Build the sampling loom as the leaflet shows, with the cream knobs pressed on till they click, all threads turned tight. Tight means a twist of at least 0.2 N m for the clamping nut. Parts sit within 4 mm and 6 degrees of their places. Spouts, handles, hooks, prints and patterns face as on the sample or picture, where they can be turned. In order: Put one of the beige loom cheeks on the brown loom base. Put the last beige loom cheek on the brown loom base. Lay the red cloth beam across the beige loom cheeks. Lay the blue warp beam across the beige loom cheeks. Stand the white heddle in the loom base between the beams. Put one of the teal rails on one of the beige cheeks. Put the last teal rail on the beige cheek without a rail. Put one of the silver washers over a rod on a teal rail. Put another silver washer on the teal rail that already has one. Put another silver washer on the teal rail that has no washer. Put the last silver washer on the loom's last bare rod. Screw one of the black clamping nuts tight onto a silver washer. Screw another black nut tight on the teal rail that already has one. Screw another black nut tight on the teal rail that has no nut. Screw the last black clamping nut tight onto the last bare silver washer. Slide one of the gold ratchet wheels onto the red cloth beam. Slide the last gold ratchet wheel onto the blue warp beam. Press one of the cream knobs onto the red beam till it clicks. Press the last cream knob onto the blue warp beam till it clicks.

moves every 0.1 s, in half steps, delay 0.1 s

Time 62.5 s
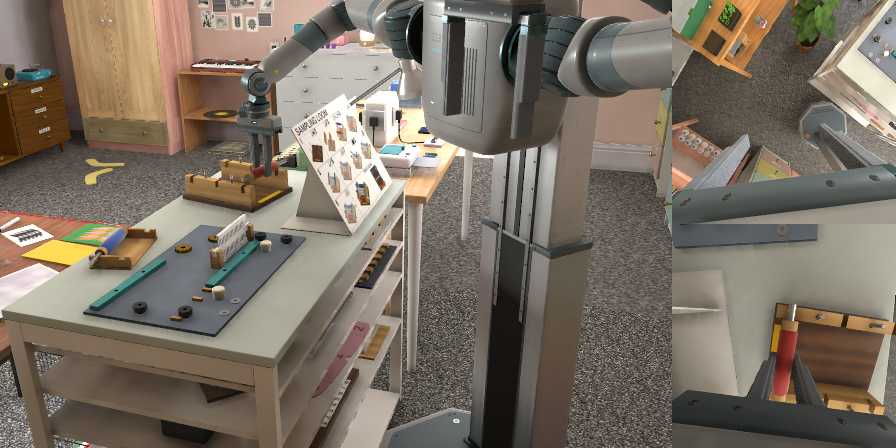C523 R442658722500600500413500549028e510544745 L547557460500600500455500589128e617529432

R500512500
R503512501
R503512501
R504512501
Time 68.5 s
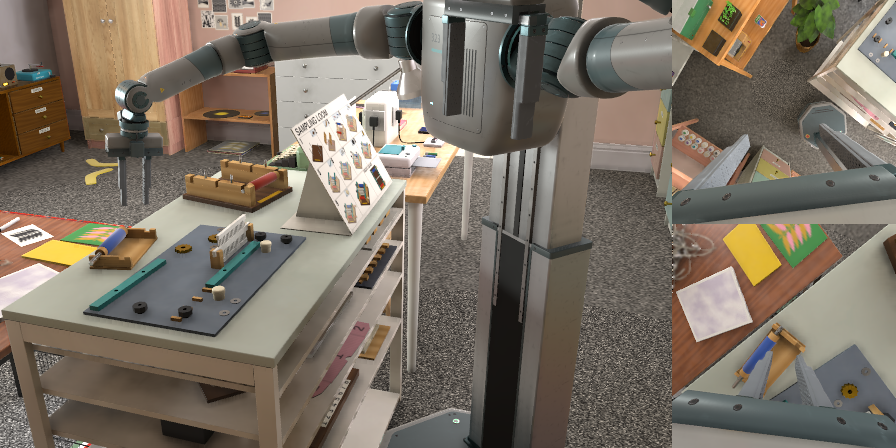C523 R369651645488599498591512540041e448560693 L547557460500600500455500589128e618529432

R442518437497550503500
R452522447496550501500
R463530462496552501500
R474534473497550503500
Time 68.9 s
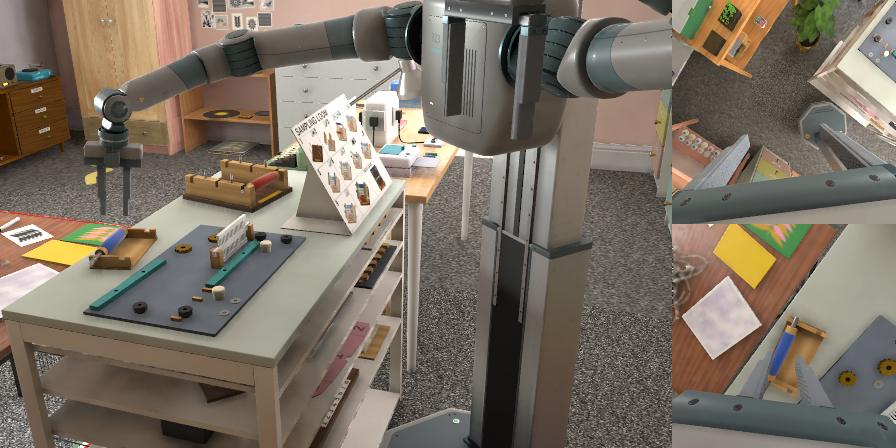C523 R360654635487599499598513514041e442564677 L547557460500600500455500589128e618529432

R484536484499540503500
R494534494499528503500
R499526498
R503518501
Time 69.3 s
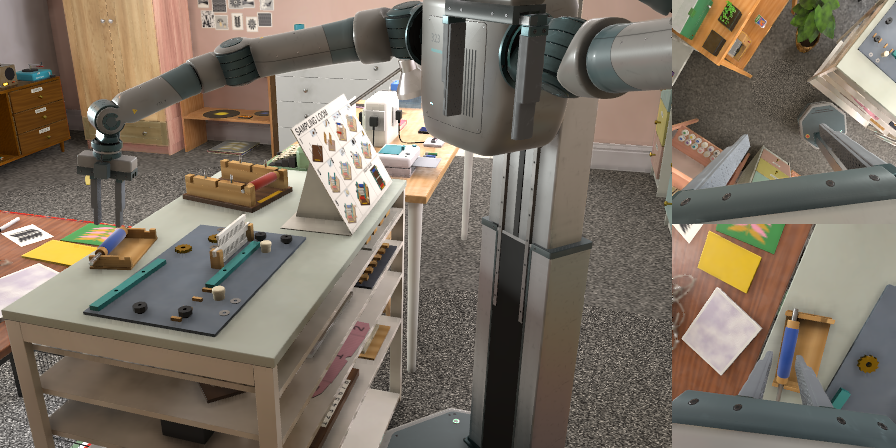C523 R357660633486599501599514494041e440568669 L547557460500600500455500589128e618529432

R503510501500504500500
hold
hold
hold
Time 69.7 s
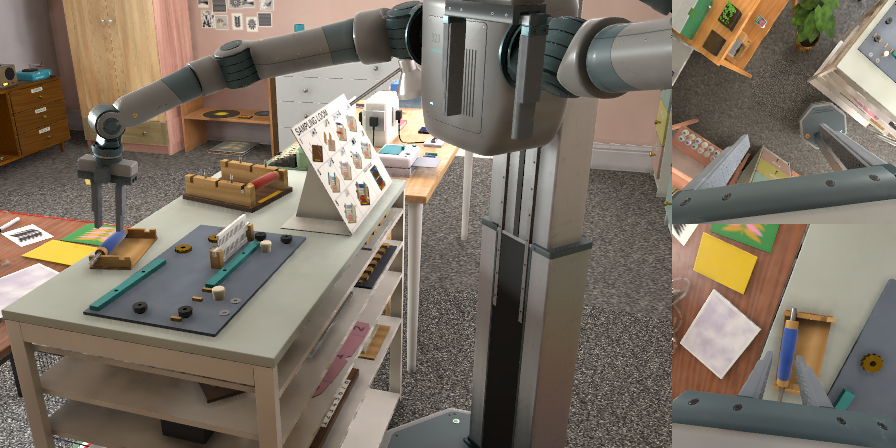C523 R357662633486599501599514491041e440569668 L547557460500600500455500589128e618529432

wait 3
R503498503
hold
hold
R503518501
R504538499
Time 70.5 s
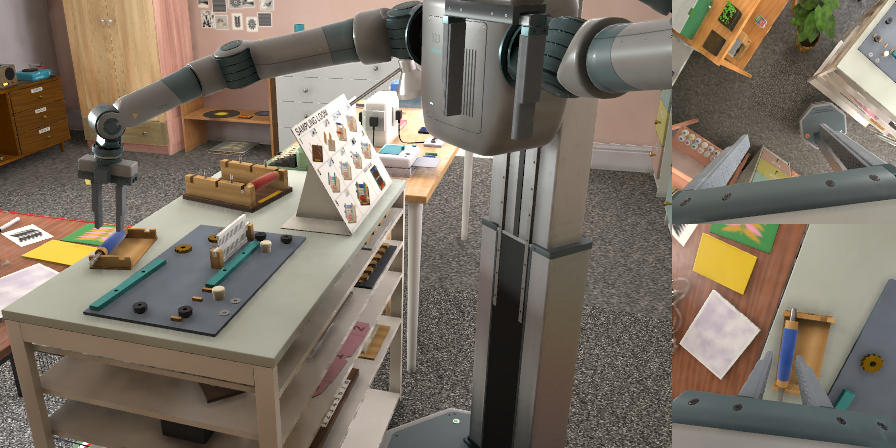C523 R357662633486599501599514491041e440569668 L547557460500600500455500589128e618529432

R504556499
R502558499
R502548499
R503534501
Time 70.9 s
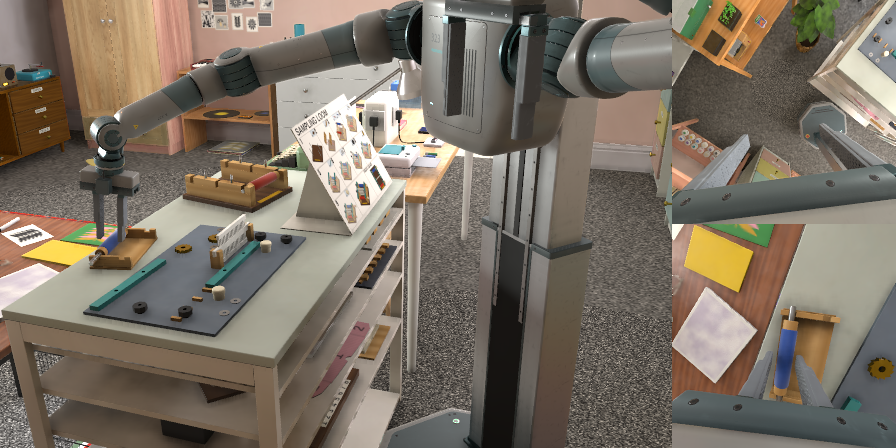C523 R357670632487599501599513491041e440573665 L547557460500600500455500589128e618529432

R503518501
hold
hold
R503500501501500502460
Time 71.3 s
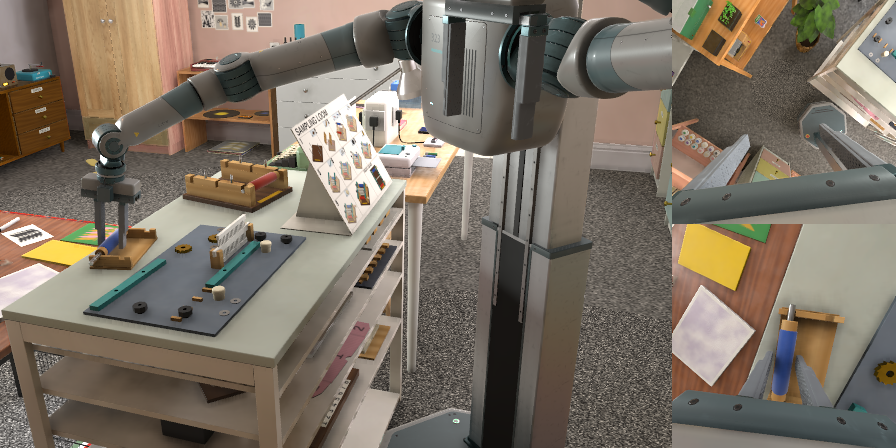C523 R357673632487599501599514491041e440576663 L547557460500600500455500589128e618529432

R503498501501500502460
R503498501500500500471
hold
hold
